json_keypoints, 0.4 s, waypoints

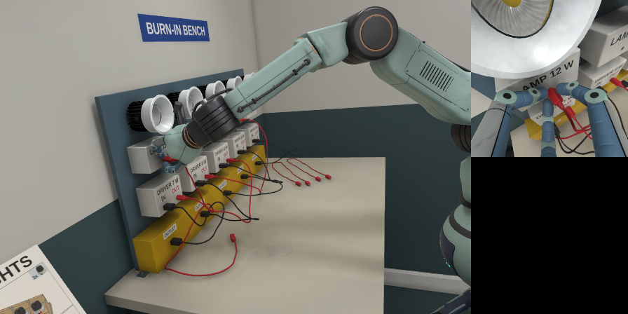R 705 223 1082, 83 -36 -43, -56 -57 -60, 17, tips 0 -12 143, 18 10 146, -16 6 145. Base. Camera 180 926 1298, 41 -87 -27, -91 -39 -13
{"arm": {"points": [605.4, 265.5, 1133.2, 715.4, 233.4, 1093.0, 694.9, 212.2, 1070.7], "thumb": [0.0, -11.6, 142.7], "index": [18.2, 9.7, 145.7], "middle": [-16.1, 6.3, 145.5]}, "base": [0.0, 0.0, 0.000]}

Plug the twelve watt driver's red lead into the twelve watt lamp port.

{"arm": {"points": [577.2, 272.6, 1142.4, 690.8, 244.3, 1106.1, 663.2, 215.8, 1076.1], "thumb": [0.0, -23.1, 146.2], "index": [19.3, 11.2, 146.7], "middle": [-18.4, 9.6, 146.5]}, "base": [0.1, 0.0, 0.000]}
